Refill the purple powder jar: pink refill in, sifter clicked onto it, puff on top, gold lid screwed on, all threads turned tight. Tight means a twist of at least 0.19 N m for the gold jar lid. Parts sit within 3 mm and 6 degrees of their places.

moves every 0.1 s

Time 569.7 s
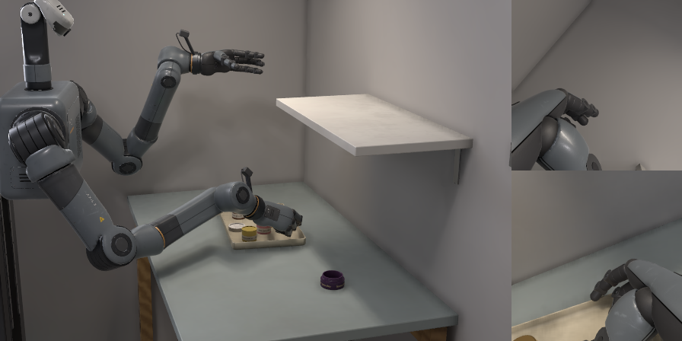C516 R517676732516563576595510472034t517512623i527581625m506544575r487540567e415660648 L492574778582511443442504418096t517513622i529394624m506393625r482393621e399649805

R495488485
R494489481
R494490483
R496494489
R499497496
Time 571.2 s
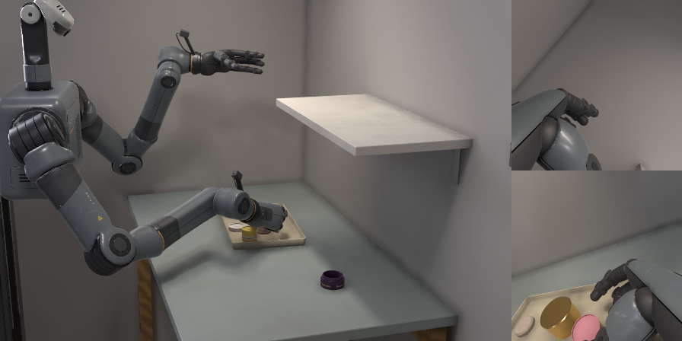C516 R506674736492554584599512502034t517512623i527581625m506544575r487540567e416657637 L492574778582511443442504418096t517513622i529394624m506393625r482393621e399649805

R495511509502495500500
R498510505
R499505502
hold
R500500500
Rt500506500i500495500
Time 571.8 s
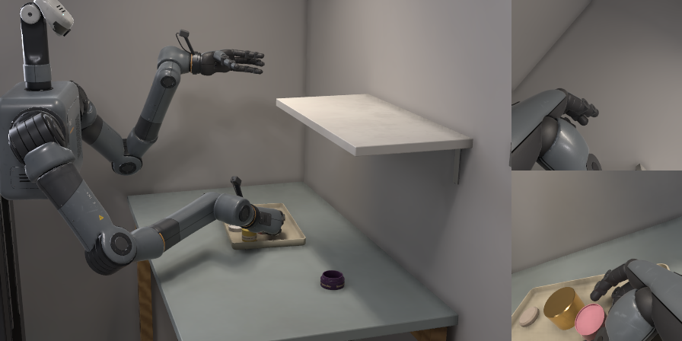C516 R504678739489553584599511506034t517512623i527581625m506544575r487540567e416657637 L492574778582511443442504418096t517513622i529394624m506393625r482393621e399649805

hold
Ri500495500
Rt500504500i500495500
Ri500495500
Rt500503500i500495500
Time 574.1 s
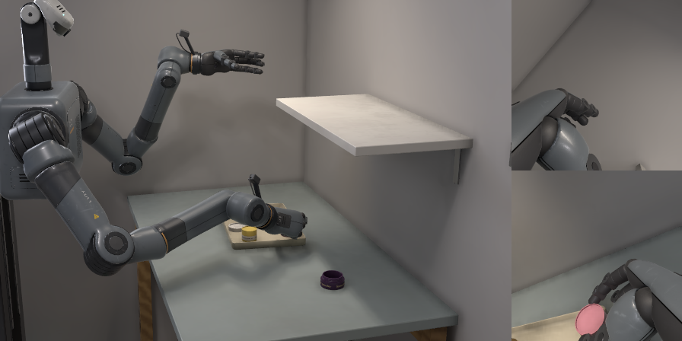C516 R521670713503553585599512489022t516520624i526571625m506545565r487542558e417653628 L492574778582511443442504418096t517513622i529394624m506393625r482393621e399649805

R527494456500509500500e504490487
R527495457500509500500
R528494457500509500500
R527495457500508500500
R527494457499508500500
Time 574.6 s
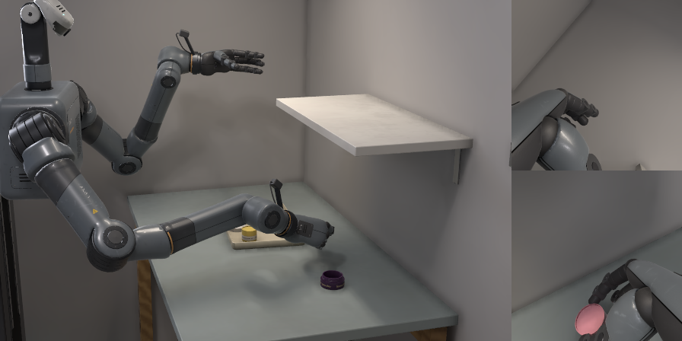C516 R536667689517553583596512473022t516520624i526572625m506545565r487542558e420648622 L492574778582511443442504418096t517513622i529394624m506393625r482393621e399649805

R527494457499509500500
R526495458500509500500
R523495463500507499500
R518496471500506500500
R512497482500504500500
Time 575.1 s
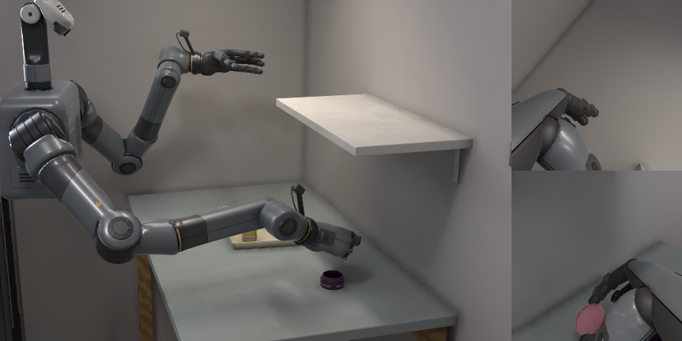C516 R550664667528553580591512460022t516520624i526572625m506545565r487542558e424642621 L492574778582511443442504418096t517513622i529394624m506393625r482393621e399649805

R505499493
hold
hold
R499500500
R495501496
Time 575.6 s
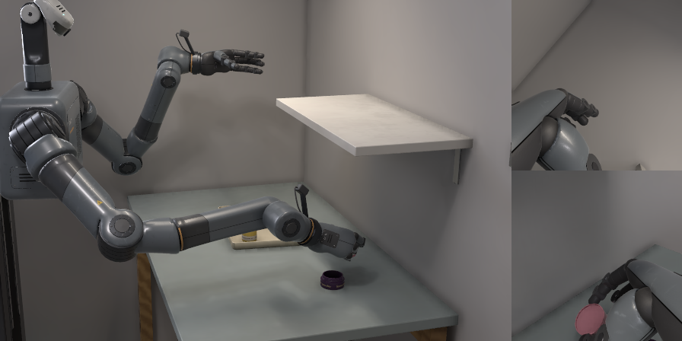C516 R551664665529553580590512459022t516520624i526572625m506545565r487542558e425642621 L492574778582511443442504418096t517513622i529394624m506393625r482393621e399649805

R489503488
R484504482e484502482
R482505479e482501479
R483507480500500500500
R487510485
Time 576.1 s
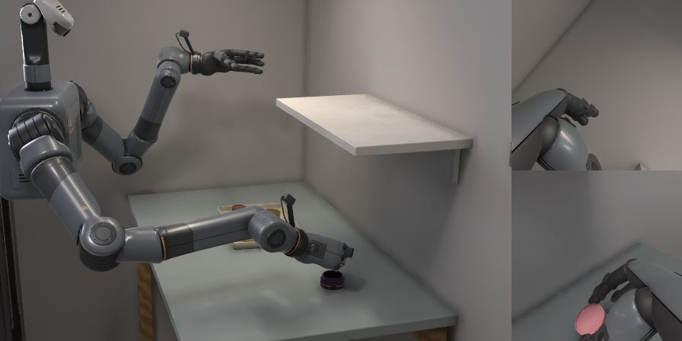C516 R543667655530553579590511458022t516520624i526572625m506545565r487542558e417643613 L492574778581511443442504418096t517513622i529394624m506393625r482393621e399649805

R492511492
R497512497
R500511499t502507499i499492498
R500512500
R500513501
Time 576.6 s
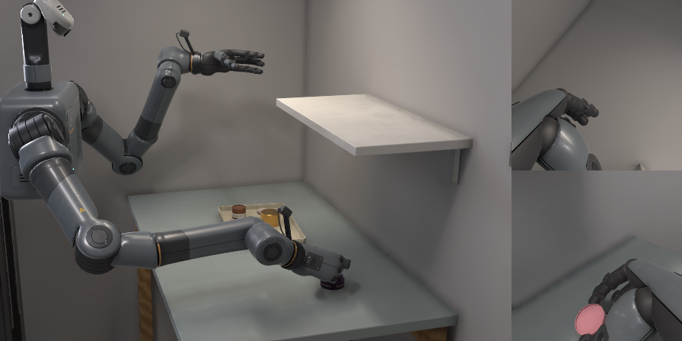C516 R541674654530553580590511459022t517519624i526571625m506545565r487542558e415644612 L492574778582511443442504418096t517513622i529394624m506393625r482393621e399649805

R499513500
R500510500
hold
hold
hold
Rt501504500i500497500
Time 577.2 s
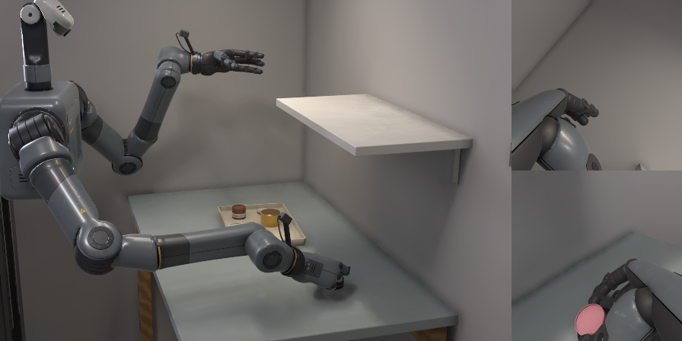C516 R541677654530553580590512459022t517519624i526571625m506545565r487542558e415645613 L492574778582511443442504418096t517513622i529394624m506393625r482393621e399649805

Rt499500500i500499500
Rt500499500i500501500
Rt500498500i500501500
Rt500498500i500502500
Rt500497500i500503500
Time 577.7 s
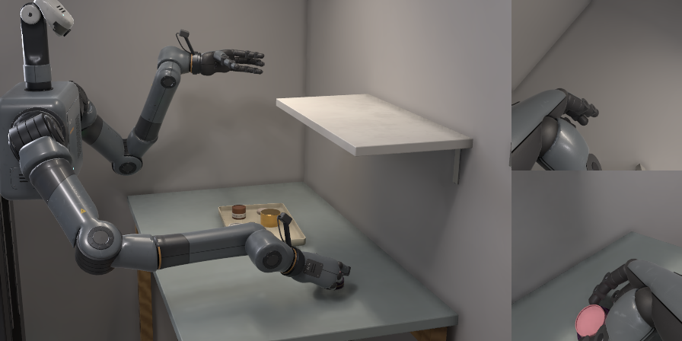C516 R541677654530553579590512459026t516517624i526573625m506545565r487542558e415645613 L492574778582511443442504418096t517513622i529394624m506393625r482393621e399649805

Rt500496500i500506500m500499504r500499503
Rm500500506r500499505
Rm500500506r500499506
Rm500500506r500499505
R499494500500499500500
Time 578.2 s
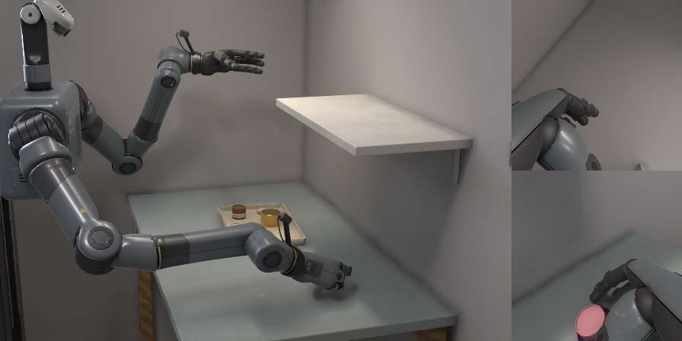C516 R541677654530553579590512459032t516513624i526579625m506544572r487541564e415645613 L492574778582511443442504418096t517513622i529394624m506393625r482393621e399649805

R499484502499498500500m500499503r500500502
R495479509499494499500t500499500i500502500
R489483520498488499500m500500501
R485490529496484499500
R484495534496482498500
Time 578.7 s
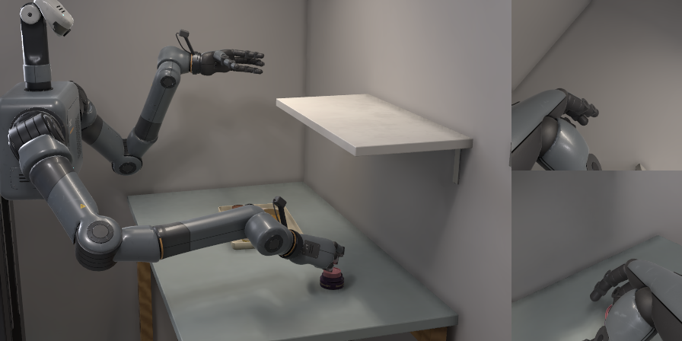C516 R536669664515556581597508476033t516512624i527580625m506544575r487541566e416642610 L492574778582511443442504418096t517513622i529394624m506393625r482393621e399649805

R482499536496482498500
R482499535496482499500
R482499535496482499500
R482499536497482499500
R482499536497482499500
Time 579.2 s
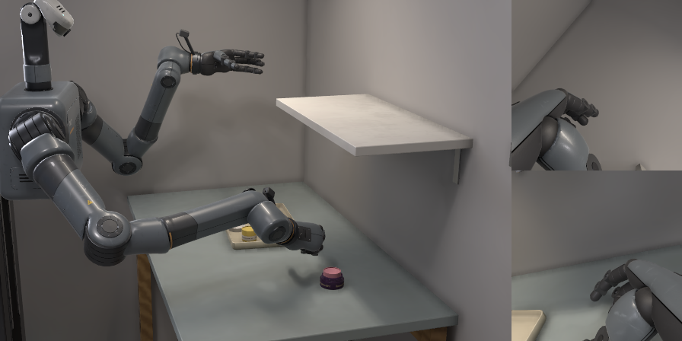C516 R525669684489562578599505510033t516512624i527580625m506544575r487541566e420640613 L492574778582511443442504418096t517513622i529394624m506393625r482393621e399649805

R482500536496482498500
R482499536496482498500
R482499537496482499500
R482499536496482499500
R482500537496482499500e515494517
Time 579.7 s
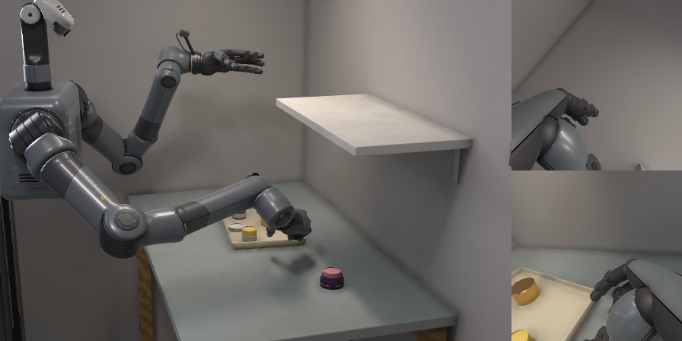C516 R515669702468568567592504539033t516512624i527580625m506544575r487541566e427639620 L492574778582511443443504418096t517513622i529394624m506393625r482393621e399649805

R482499537496482498500e516493518
R482499537496483498500
R481499537497483498500
R481499537496482498500
R481499537496482499500
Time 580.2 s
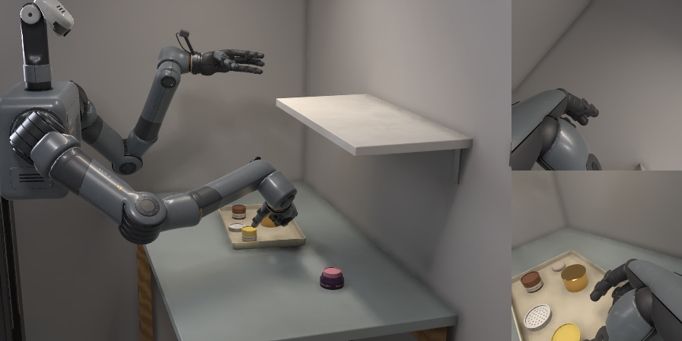C516 R503669724450574545571505570033t516512624i527580625m506544575r487541566e435636632 L492574778582511443443504418096t517513622i529394624m506393625r482393621e399649805

R481499537496483499500
R484499533497485498500
R487499526498488499500
R492499516498493499500
R496500506499497499500
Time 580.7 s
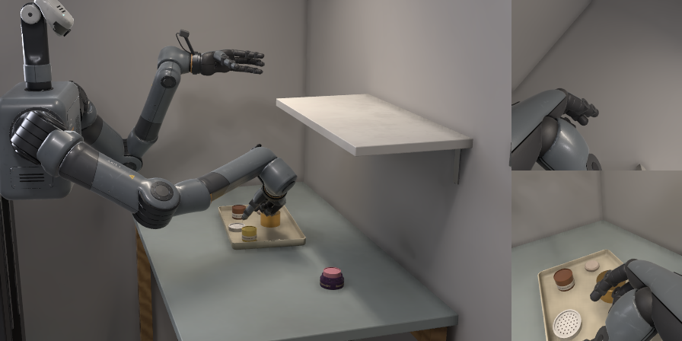C516 R496669737443577529554508584033t516512624i527580625m506544575r487541566e441632646 L492574778582511443443504418096t517513622i529394624m506393625r482393621e399649805

hold
hold
hold
R495505505
R490511511
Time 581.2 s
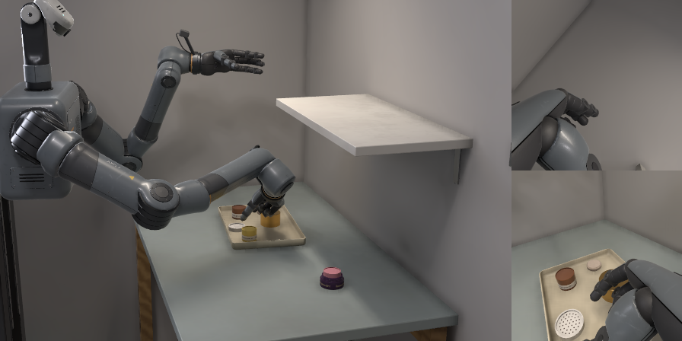C516 R495670738443577530554508584033t516512624i527580625m506544575r487541566e440633646 L492574778582511443442504418096t517513622i529394624m506393625r482393621e399649805

R485516515
R483518516
R486518514
R490516509
R494513505
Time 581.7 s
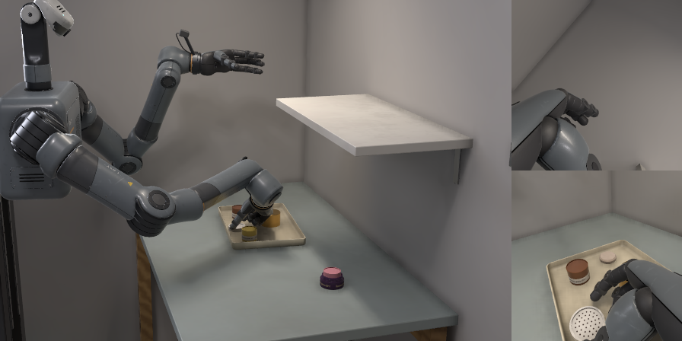C516 R488679745443577530554508584033t516512624i527580625m506544575r487541566e438638648 L492574778582511443442504418096t517513622i529394624m506393625r482393621e399649805

R496510502
R498506501
hold
R500501500500500501500
Rt500503500i500497500
